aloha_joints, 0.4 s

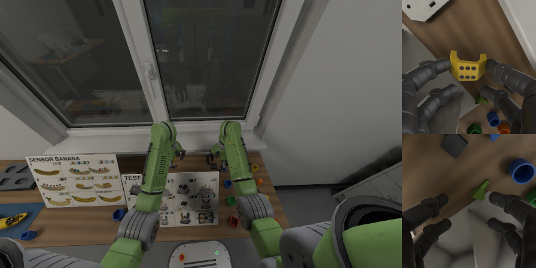R joints -3 -9 66 56 127 155 -103, 490 -124 145, -8 21 -97, -71 -70 -9, 47, tips 18 -32 147, 18 32 147, -18 32 146, -18 -32 147. L joints -15 -12 69 65 119 149 -87, 509 85 195, 15 -4 -99, 74 -66 14, 38, tips 19 26 147, 18 -28 146, -18 -22 146, -18 23 145. Torso joints 712. Base. Camera 112 -9 800, 68 -7 -73, -10 -100 0
[-0.256, -0.217, 1.208, 1.140, 2.083, 2.593, -1.525, 0.30, 0.019, 0.026, 0.147, 0.018, -0.028, 0.146, -0.018, -0.022, 0.146, -0.018, 0.023, 0.145, -0.051, -0.165, 1.147, 0.978, 2.219, 2.710, -1.801, 0.38, 0.018, -0.032, 0.147, 0.018, 0.032, 0.147, -0.018, 0.032, 0.146, -0.018, -0.032, 0.147, 0.712, 0.000, 0.000, 0.000]

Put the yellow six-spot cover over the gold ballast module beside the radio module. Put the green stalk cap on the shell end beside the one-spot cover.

[-0.256, -0.220, 1.211, 1.141, 2.081, 2.595, -1.526, 0.18, 0.019, 0.022, 0.146, 0.018, -0.022, 0.145, -0.018, -0.022, 0.146, -0.018, 0.023, 0.145, -0.027, 0.015, 0.873, 0.809, 2.376, 2.736, -1.699, 0.38, 0.018, -0.032, 0.147, 0.018, 0.032, 0.147, -0.018, 0.032, 0.146, -0.018, -0.032, 0.147, 0.712, 0.000, 0.000, 0.000]
